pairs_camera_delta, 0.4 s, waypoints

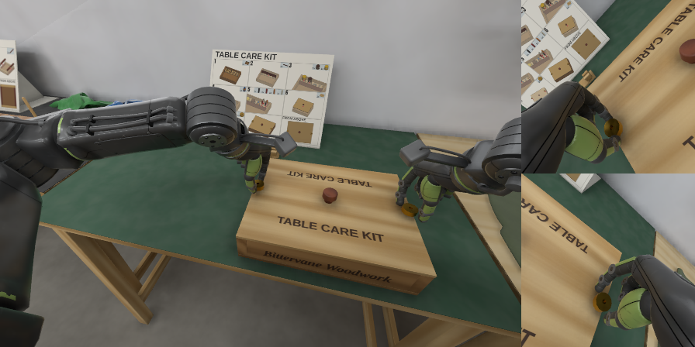R 299 67 439, 0 78 62, 23 -60 76, 10, tips -1 29 125, 31 63 125, 7 45 69, -10 42 62, -22 41 55. L -7 21 494, 0 78 63, -43 57 -70, 11, tips 15 -29 124, 15 -65 125, 7 -45 63, -10 -43 56, -22 -42 51. Base. Camera 416, 0 -78 -63

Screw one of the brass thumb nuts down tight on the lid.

R: position x=-1 y=+0 z=+0 rotation rx=-0.2 ry=+0.0 rz=-0.2 grip=-10 thumb thumb_x=+10 thumb_y=+10 thumb_z=-1 index index_x=-6 index_y=-12 index_z=-2 middle middle_x=+0 middle_y=+0 middle_z=-1 ring ring_x=+0 ring_y=+0 ring_z=+0 little little_x=+0 little_y=+0 little_z=-1 | L: position x=+0 y=+1 z=+1 rotation rx=-0.4 ry=+0.1 rz=+0.2 grip=-11 thumb thumb_x=+0 thumb_y=-11 thumb_z=-3 index index_x=+2 index_y=+11 index_z=-3 middle middle_x=+0 middle_y=+0 middle_z=+0 ring ring_x=+0 ring_y=+0 ring_z=+0 little little_x=+1 little_y=+1 little_z=+1 | base forward=+0 left=+0 turn_left=+0.0
